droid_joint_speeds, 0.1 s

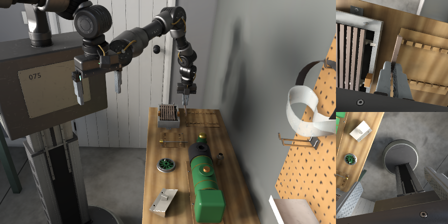R joints 144 -4 -91 106 -63 49 -147, 312 58 494, 0 0 -100, 0 -100 0, 110. L joints 34 113 -114 93 -11 15 39, 20 739 93, 1 0 -100, 63 77 1, 6. Torso joints 834. Base. Camera 944 -251 875, -62 57 -53, 65 76 6

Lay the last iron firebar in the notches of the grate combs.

[-0.02, 0.00, 0.00, 0.02, 0.01, -0.03, 0.01, 0.00, 0.10, 0.10, -0.33, 0.39, 0.21, -0.26, -0.08, 1.00, 0.009, 0.000, 0.000, 0.00]
